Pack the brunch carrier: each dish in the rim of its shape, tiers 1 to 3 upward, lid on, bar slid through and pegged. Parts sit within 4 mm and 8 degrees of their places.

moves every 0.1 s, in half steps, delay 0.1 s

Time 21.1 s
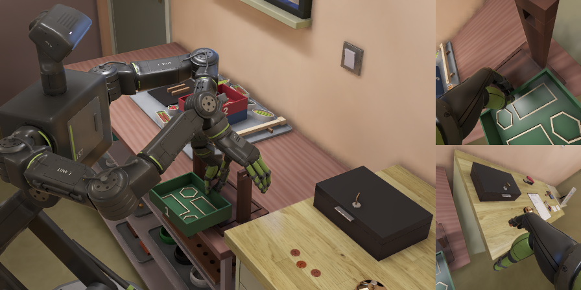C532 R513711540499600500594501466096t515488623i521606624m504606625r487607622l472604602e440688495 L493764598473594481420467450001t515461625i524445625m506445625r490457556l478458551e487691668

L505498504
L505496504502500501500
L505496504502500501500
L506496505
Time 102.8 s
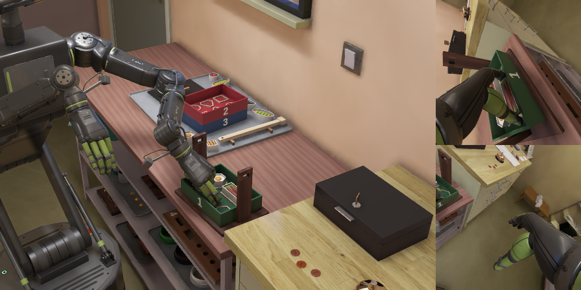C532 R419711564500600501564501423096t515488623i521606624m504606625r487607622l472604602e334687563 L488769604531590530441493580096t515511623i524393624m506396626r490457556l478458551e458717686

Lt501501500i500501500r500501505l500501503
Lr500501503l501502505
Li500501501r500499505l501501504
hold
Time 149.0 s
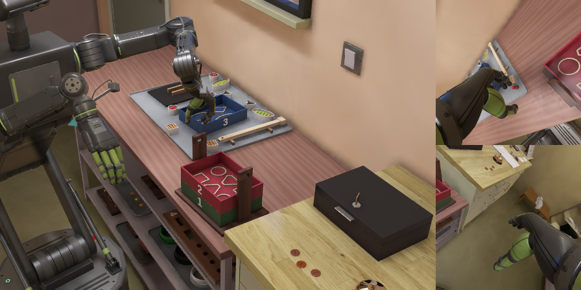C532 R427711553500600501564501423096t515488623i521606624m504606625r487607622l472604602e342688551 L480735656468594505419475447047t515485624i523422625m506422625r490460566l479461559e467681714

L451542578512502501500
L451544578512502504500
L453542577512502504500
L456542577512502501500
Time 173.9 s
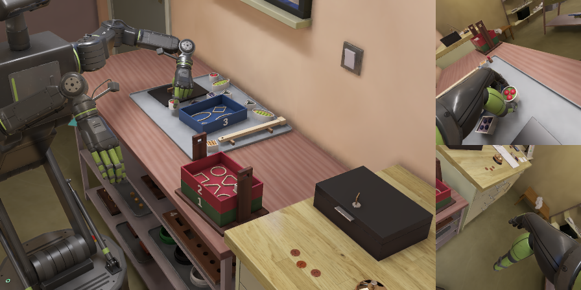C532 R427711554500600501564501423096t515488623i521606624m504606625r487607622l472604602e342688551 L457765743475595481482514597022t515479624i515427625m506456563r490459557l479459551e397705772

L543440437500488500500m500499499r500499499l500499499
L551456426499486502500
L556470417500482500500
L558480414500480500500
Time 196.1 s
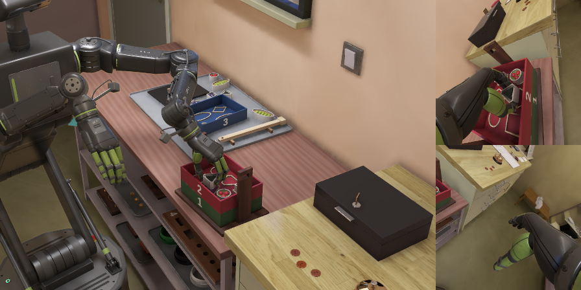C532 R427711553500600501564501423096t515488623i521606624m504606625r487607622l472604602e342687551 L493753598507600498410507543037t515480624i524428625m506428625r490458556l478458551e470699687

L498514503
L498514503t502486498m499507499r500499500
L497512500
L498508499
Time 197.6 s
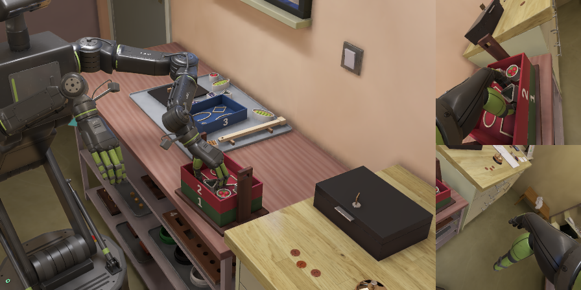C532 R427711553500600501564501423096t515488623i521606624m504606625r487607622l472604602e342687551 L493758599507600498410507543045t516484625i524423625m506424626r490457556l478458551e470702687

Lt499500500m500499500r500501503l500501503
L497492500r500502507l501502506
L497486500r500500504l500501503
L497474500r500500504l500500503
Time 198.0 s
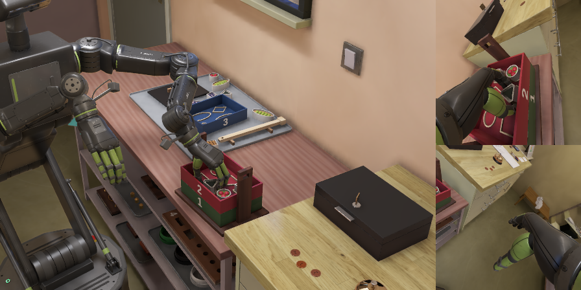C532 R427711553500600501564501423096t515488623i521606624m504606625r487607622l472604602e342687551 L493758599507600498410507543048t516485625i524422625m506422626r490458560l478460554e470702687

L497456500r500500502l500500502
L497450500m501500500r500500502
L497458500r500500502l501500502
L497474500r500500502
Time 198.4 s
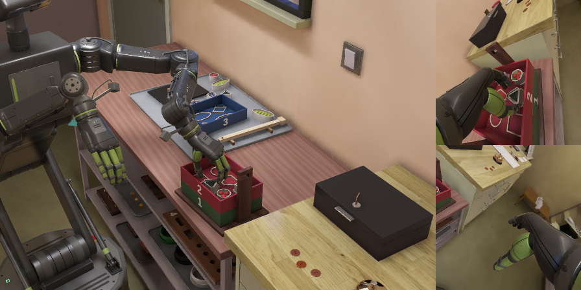C532 R427711553500600501564501423096t515488623i521606624m504606625r487607622l472604602e342687551 L493750599507600498410507543048t515485625i524422625m506422626r490459564l478460558e470699688

Lr500501501
L497496500r500501501l500501501
hold
hold
Li500498500m500501499
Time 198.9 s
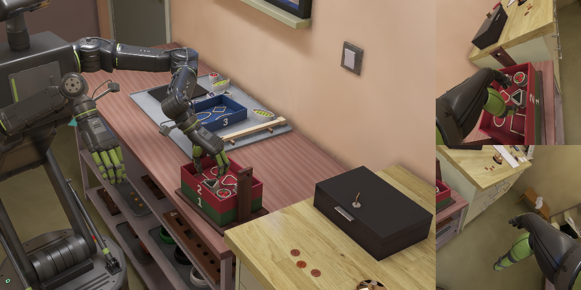C532 R427711553500600501564501423096t515488623i521606624m504606625r487607622l472604602e342687551 L493747599507600498410507543048t515485625i524422625m507422626r490460566l478461560e470698688

Lt499506501i498491502m499511495
Lt499516501i495484501m498526480
Lt500522499i495478499m499532461
Lt500521498i494481497m501521461
Li496488497m501510473
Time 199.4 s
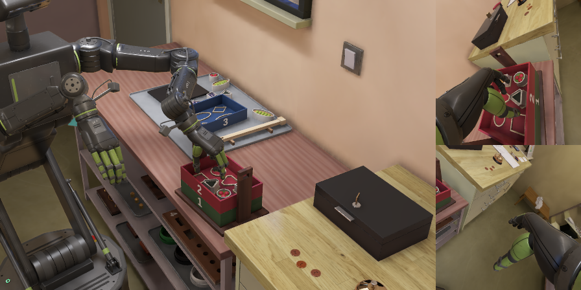C532 R427711553500600501564501423096t515488623i521606624m504606625r487607622l472604602e342687551 L493747599507600498410507543056t514499626i520406627m505447605r490460566l478461560e470698688

Lm501502486
Lm500501493
hold
Lm500500498
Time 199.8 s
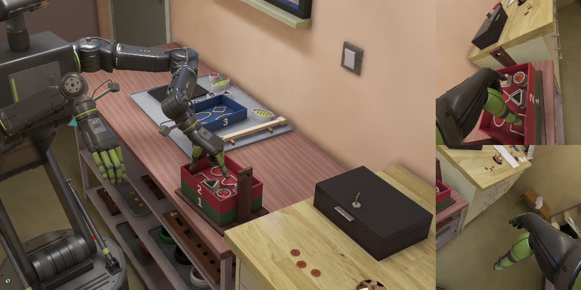C532 R427711553500600501564501423096t515488623i521606624m504606625r487607622l472604602e342687551 L493747599507600498410507543069t515512623i516398625m506457576r490460566l478461560e470698688

hold
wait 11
L498492503500496500500t500496501i499502500
L499484509500492500500t500484501i499512500
L497474518503486500500
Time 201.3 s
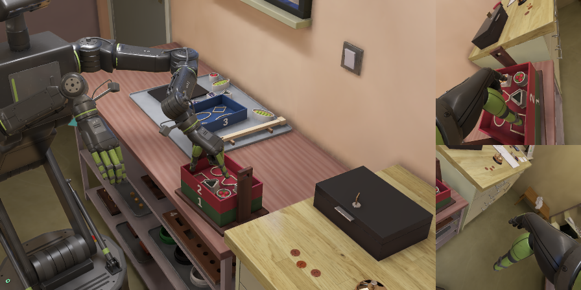C532 R427711553500600501564501423096t515488623i521606624m504606625r487607622l472604602e342687551 L493747599507600498409507542068t515511623i515399625m506457574r490460566l478461560e470698688

L498468526504478501500t500488500i500507499
L498464533505470504500t500489500i500509500e501478496
L498460540505466504500t500497500i500502500
L498460543505464504500t501493500i501507500m500500499r500500499l501500499
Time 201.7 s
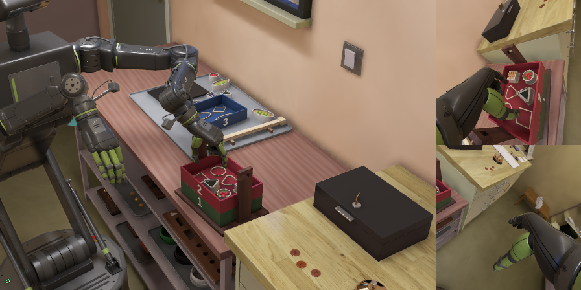C532 R427711553500600501564501423096t515488623i521606624m504606625r487607622l472604602e342687551 L493741604506600501404505527045t515494624i515411625m506457574r490460566l478461560e471695688

L498462543506464505500t500496500i500503500m500500501r499500500l501500500
L501462543506464505500t500496500i500505500m500500501r499500500
L500462544506464505500t500497500i500505500r500500501
L500464544505464504500t500497500e499476502
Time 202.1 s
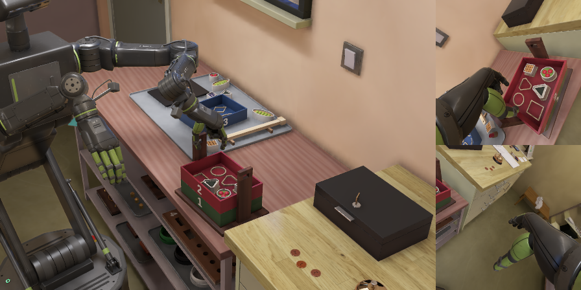C532 R427711553500600501564501423096t515488623i521606624m504606625r487607622l472604602e342687551 L493733614502600506400502499036t515488624i515418626m506457575r490460566l479461559e471691688

L500470544504464505500t500496500i500505500m500500499r500500499l500500499e498468506
L500478544504464505500t500498500i500501500r500500499l500499500e498466503
L500484544505464506500t500496500i500506500l500500499e496462505
L499490542502464507500t500501500i500499500l500500501e496464509
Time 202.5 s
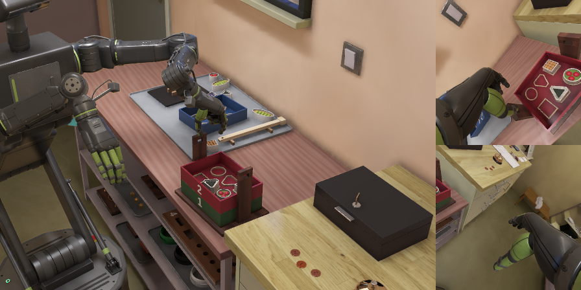C532 R427711553500600501564501423096t515488623i521606624m504606625r487607622l472604602e342687551 L494726624496600508404499472030t515485624i515423626m506457574r490460566l479461559e470685689

L499494542502466507500t500501500r500500501e496472512
L500498544502466507500e496474512
L500502544502464507500e495476514
L500508544501464506500e497484515
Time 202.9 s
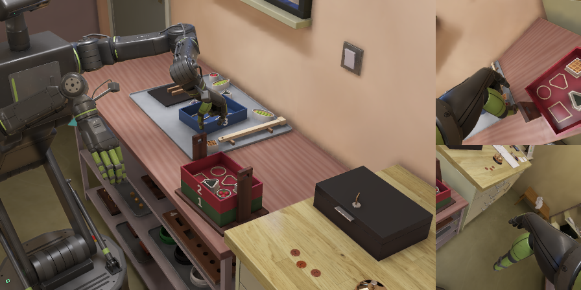C532 R427711553500600501564501423096t515488623i521606624m504606625r487607622l472604602e341687551 L494726634489599508416495447030t515485624i515422626m506457574r490460566l478461560e469678693

L499512546501464506500e498490516
L499520546501464506500e499496519
L500528544500466507500e499498519
L498534543500466507500e498496516
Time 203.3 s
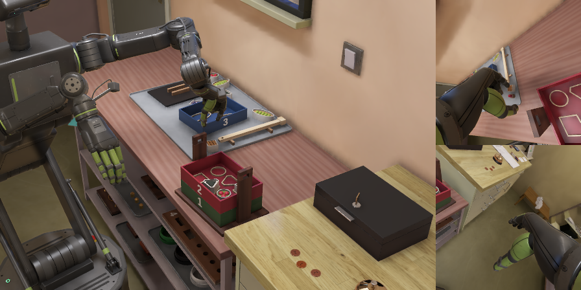C532 R427711553500600501564501423096t515488623i521606624m504606625r487607622l472604602e341687551 L494729644483598504434492425031t515485624i515422626m506457574r490460566l478461560e469675697

L498536543498464506500e497496520
L499538546498466506500e500508524
L499538546498466506500e501518526
L499540546498464506500
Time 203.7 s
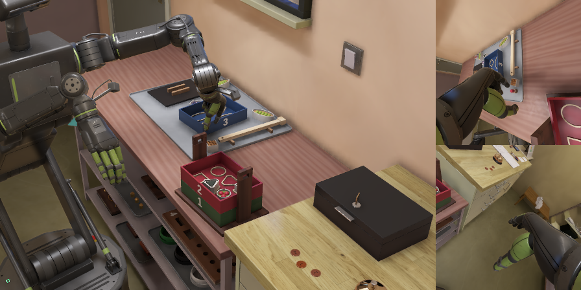C532 R427711553500600501564501423096t515488623i521606624m504606625r487607622l472604602e341687551 L494737653478597497457488411031t515485624i515422626m506457574r490460566l478461560e468676703

L499540546498464506500
L499540546496466505500
L497540545496466505500
L497540545496466505500
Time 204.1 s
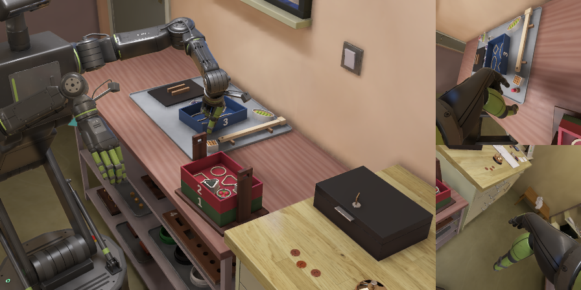C532 R427711553500600501564501423096t515488623i521606624m504606625r487607622l472604602e341687551 L494747663475596489483484403031t515485624i515422626m506457574r490460566l478461560e468681710

L499538546495466504500
L499538546495466504500
L495538544495466504500
L497532538496470502500
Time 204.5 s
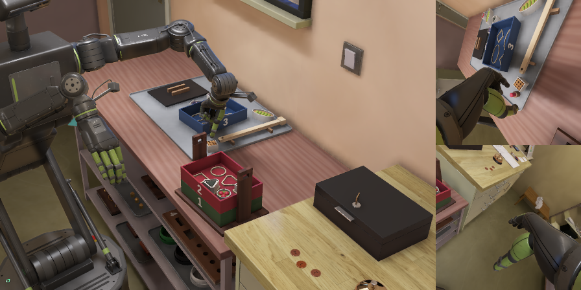C532 R427711553500600501564501423096t515488623i521606624m504606625r487607622l472604602e341687551 L494756673476595479510481402031t515485624i515422626m506457574r490460566l478461560e466686718

L498524530497476500500
L497516520499486502500
L497508510499492502500
L496502505
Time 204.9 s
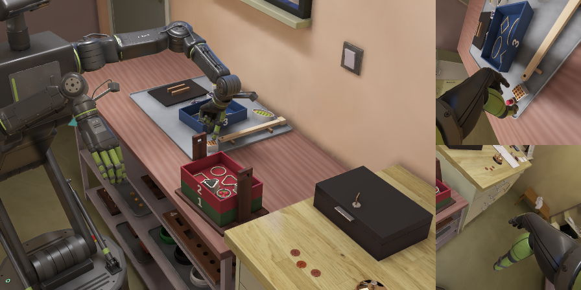C532 R427711553500600501564501423096t515488623i521606624m504606625r487607622l472604602e341687551 L494763680479594473528479406031t515485624i515422626m506457574r490460566l478461560e465689724

hold
hold
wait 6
L497504500
L497512500
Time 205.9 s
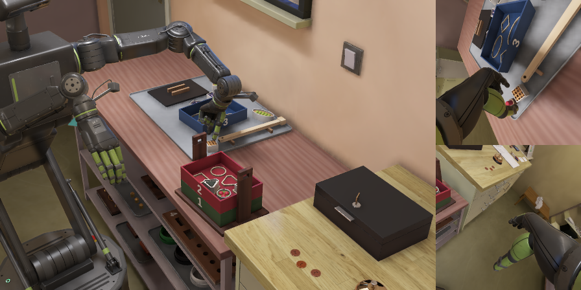C532 R427711553500600501564501423096t515488623i521606624m504606625r487607622l472604602e341687551 L494763680479594472529479407031t515485624i515422626m506457574r490460566l478461560e464689724

L497522500
L498530499
L497532500
L497528500
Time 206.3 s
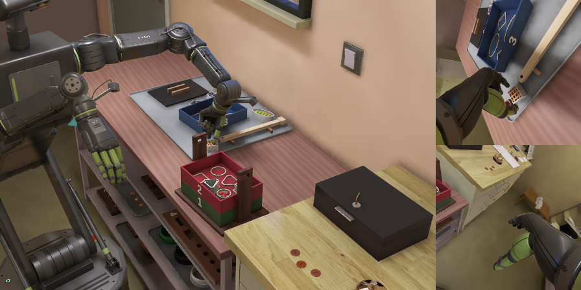C532 R427711553500600501564501423096t515488623i521606624m504606625r487607622l472604602e341687551 L494769680479594472529479407031t515485624i515422626m506457574r490460566l478461560e465690723

L497518500
L497508500
hold
hold
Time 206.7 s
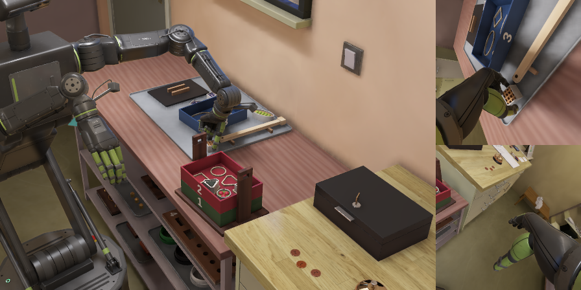C532 R427711553500600501564501423096t515488623i521606624m504606625r487607622l472604602e341687551 L494773681479594472529479407031t515485624i515422626m506457574r490460566l478461560e465692722

hold
L498498499t500495500i500505500
hold
Lt500495500i500505500
Lt500496500i500505500
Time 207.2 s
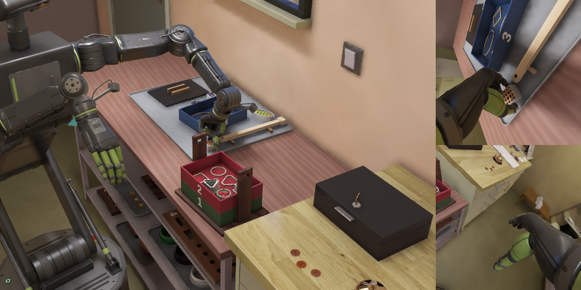C532 R427711553500600501564501423096t515488623i521606624m504606625r487607622l472604602e341687551 L494774680479594472529479407025t515481624i515426626m506457574r490460566l478461560e466692721

Lt500496500i500505500
Lt500496500i500506500
Li500504499r500500499l500500499
Lt501491498i501509498m500500498r500500497l501500498
Lt501485496i502514496m500500497l501500497
Lm500500497r500500497
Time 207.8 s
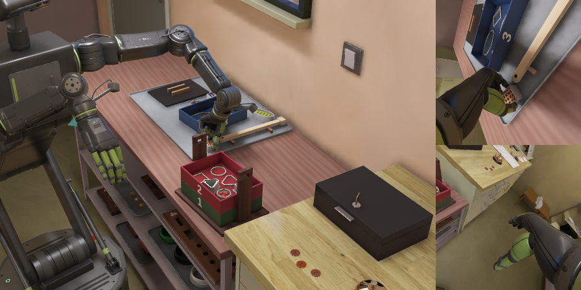C532 R427711553500600501564501423096t515488623i521606624m504606625r487607622l472604602e341687551 L494774680479594472529479407021t515479624i515429625m506457573r490460565l479461559e466692721

Lt501485497i502515497m500500497r500500497l501500497
Lm500500497r500500497
Lm500500497r500500497l501499498
Li501515496m500500497r500500497l500500498
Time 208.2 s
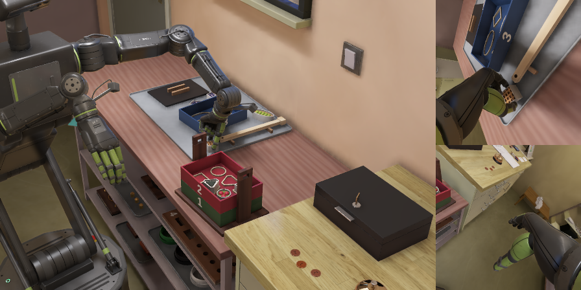C532 R427711553500600501564501423096t515488623i521606624m504606625r487607622l472604602e341687551 L494774680479594472529479407020t515478624i516430626m506457569r490460561l479461556e466692721

hold
L497492500m500500497r500499497l500500498
L497480500
L497460500
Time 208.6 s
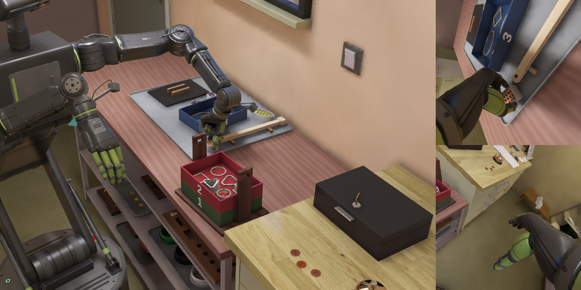C532 R427711553500600501564501423096t515488623i521606624m504606625r487607622l472604602e341687551 L494773681479594473529479407020t515478624i515430625m506456566r490460558l479461553e466692722

L496440499m500499498r500499498l500499499
L488428489498502499500
L478426476498506499500
L467432461500512500500m500499499r499498499l500499499
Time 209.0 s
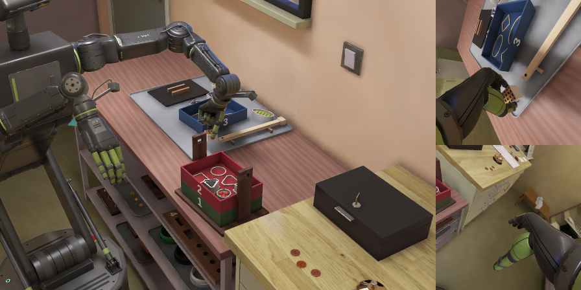C532 R427711553500600501564501423096t515488623i521606624m504606625r487607622l472604602e341687551 L492760679480594472528478407020t515478624i515430625m506456563r490459556l478460552e464690725

L457442444500518500500e508476476
L451448432500524500500e511472464
L453448426500528500500e515472449
L458446422497530500500e514472443
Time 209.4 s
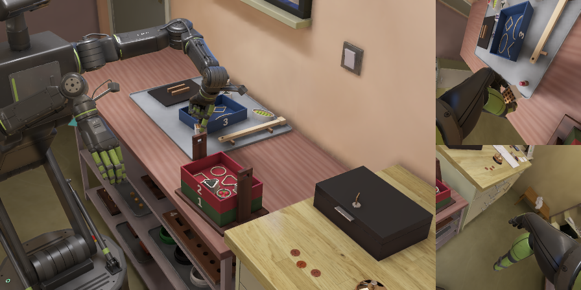C532 R427711553500600501564501423096t515488623i521606624m504606625r487607622l472604602e341687551 L483748666476594475513478403020t515478624i514430625m506455563r490457556l478459551e466685720

L462444423497532500500e511462434
L468442425497534500500e506452430
L473440426497534500500e500446428
L476440428499534502500e494446426
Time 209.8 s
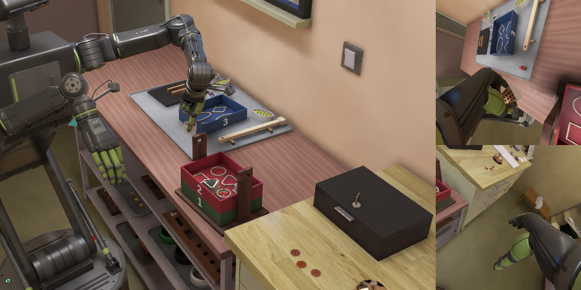C532 R427711553500600501564501423096t515488623i521606624m504606625r487607622l472604602e341687551 L476736648470593480489476403020t515478624i514430625m506455563r490457556l478459551e468677707

L481440431499534502500e489446427
L487444433497534500500e483448431
L492448437497534500500
L496456440497534500500
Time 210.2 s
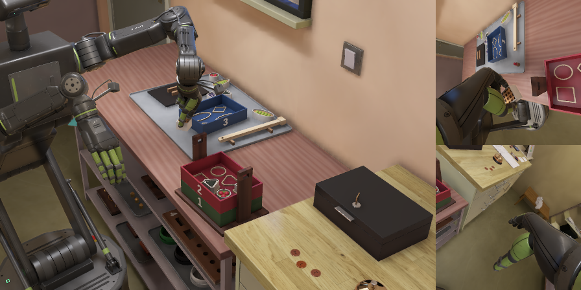C532 R427711553500600501564501423096t515488623i521606624m504606625r487607622l472604602e341687551 L473723633465593488465475410020t515478624i514430625m506455563r490457556l478459551e465664691

L502468442498534499500
L508482444498534499500
L512494447497532500500
L519506454497532500500
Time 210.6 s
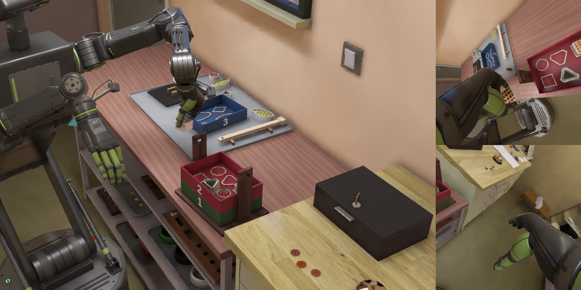C532 R427711553500600501564501423096t515488623i521606624m504606625r487607622l472604602e342687551 L475718621463593497443474422020t515478624i514430625m506455563r490457556l478459551e463661679

L528514458497534500500t500485497
L534528468500532500500
L535544479498526499500e498520472
L531560488498518499500
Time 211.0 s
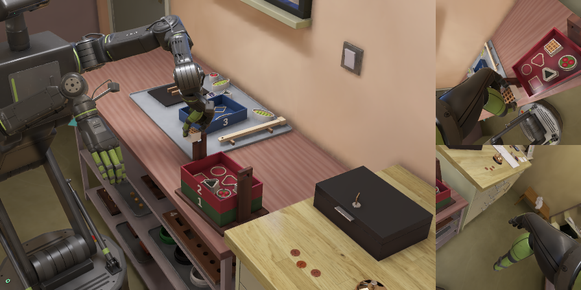C532 R427711553500600501564501423096t515488623i521606624m504606625r487607622l472604602e342687551 L482723613462592506426473439020t514478624i514430625m506455563r490457556l478459551e461664669

L521576495498510499500
L510586500498504499500
L502588501
L499576502
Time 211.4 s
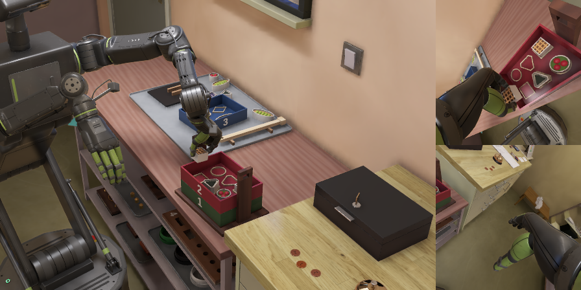C532 R427711553500600501564501423096t515488623i521606624m504606625r487607622l472604602e341687551 L486741612462592508421473445020t514478624i514430625m506455563r490457556l478459551e463672667

L499556502
L497536500
L496518502
L497504500
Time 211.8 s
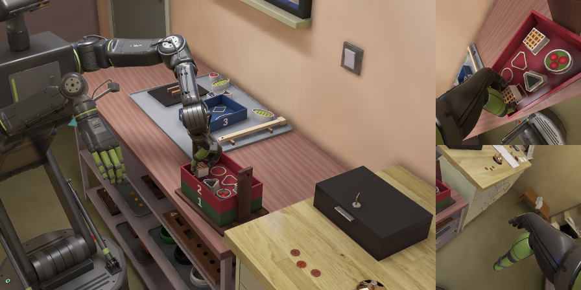C532 R427711553500600501564501423096t515488623i521606624m504606625r487607622l472604602e342687551 L486753612462592508422473444020t514478624i514430625m506455563r490457556l478459551e464679666

L497498500
hold
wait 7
L497504500
L496510502
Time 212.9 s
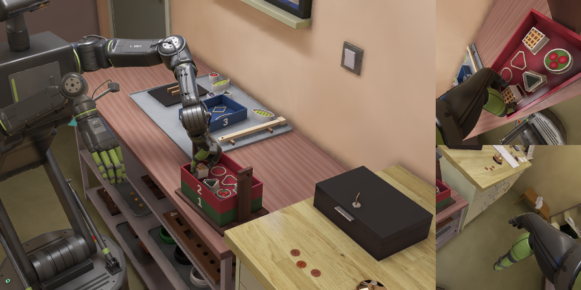C532 R427711553500600501564501423096t515488623i521606624m504606625r487607622l472604602e342687551 L486753612463592507421473444020t514478624i514430625m506455563r490457556l478459551e464679666

L496512502
L497514500
L497510500
L497506500
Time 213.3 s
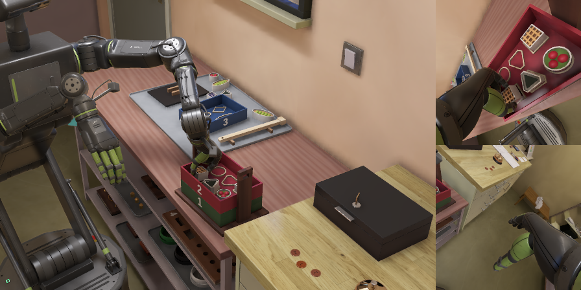C532 R427711553500600501564501423096t515488623i521606624m504606625r487607622l472604602e342687551 L486756612463592508421473444020t514478624i514430625m506455563r490457556l478459551e465681665

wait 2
Lt501489498i502511498
Lt500496499i500504499
Lt500501500i500499500
Lt500503500i500497500
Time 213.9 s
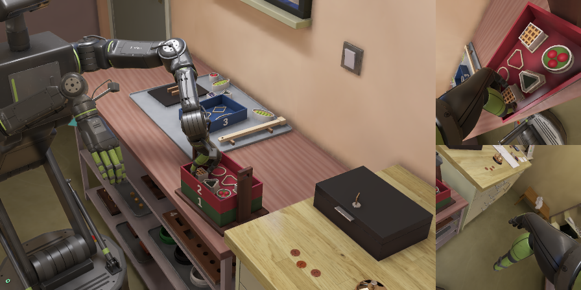C532 R427711553500600501564501423096t515488623i521606624m504606625r487607622l472604602e342687551 L486757612463592508421473444022t514479624i514430625m506455563r490457556l478459551e465682665

Lt500504500i500496500
hold
Li500497500
Lt501500500i500498500
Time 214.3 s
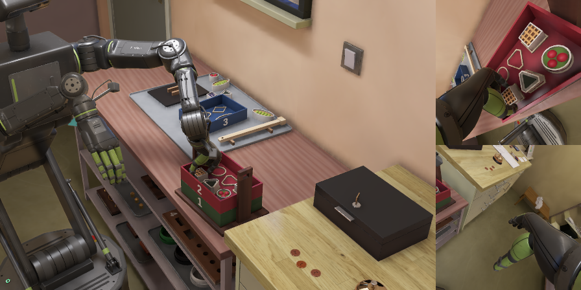C532 R427711553500600501564501423096t515488623i521606624m504606625r487607622l472604602e342687551 L486758612463592508421473444027t514483624i514426625m506455563r490457556l478459551e465682665

L497496500m500501503r500501502l500501501
L497490500t501499500m500501506r501503503l501503503
L497482500r500501505l501502505
L497464500m500500506r500501503l501501503
L497450500m500500505r500499505l500500502
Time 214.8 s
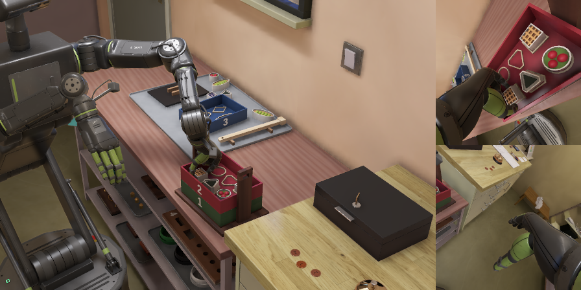C532 R427711553500600501564501423096t515488623i521606624m504606625r487607622l472604602e342687551 L486756612463592508421473444027t515483624i514425625m506456568r490459559l479461554e465681666

L497454500m500501505r500501505l500499503
L497466500m500500502r500501505
L497482500m500500502l500499503
L497492500l500500502
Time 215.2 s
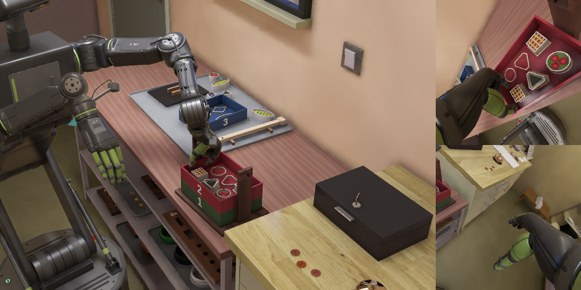C532 R427711553500600501564501423096t515488623i521606624m504606625r487607622l472604602e342687551 L486747612463592507421473444027t515482624i514425625m506457573r490460565l478460558e464677667

hold
Ll501501501
L497496500t500504500i500495500
L497486500
L497470500
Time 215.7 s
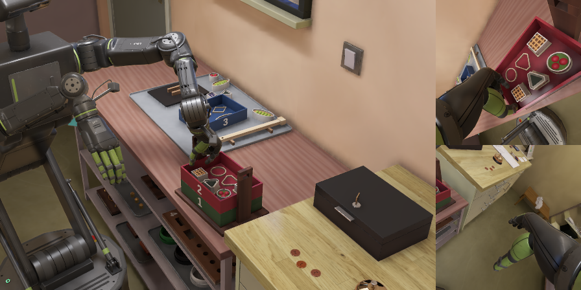C532 R427711553500600501564501423096t515488623i521606624m504606625r487607622l472604602e342687551 L486746612462592507422473444028t515483624i514424625m506456574r490460566l479461560e464677667

L497448500e492472497
L498430503i501500500
L503420512500502500500
L511424525501504498500
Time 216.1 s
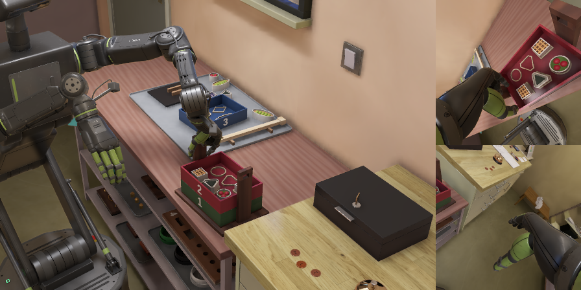C532 R427711553500600501564501423096t515488623i521606624m504606625r487607622l472604602e342687551 L486736612463592507421473444033t515486624i515420625m506456574r490460566l479461560e463671668

L521442545503506500500
L532464565503510500500
L540484581503512500500e512492568
L543494591503512500500e512498575
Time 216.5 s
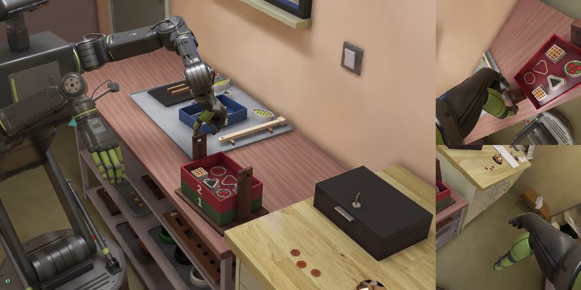C532 R427711553500600501564501423096t515488623i521606624m504606625r487607622l472604602e341687551 L491724621463592510419474448033t515486624i515420625m506456574r490460566l479461560e464667677

L543498593503514500500e511506577
L542502592504514498500e506510576
L539506593504514498500e503514574
L539508593504514498500e500518574
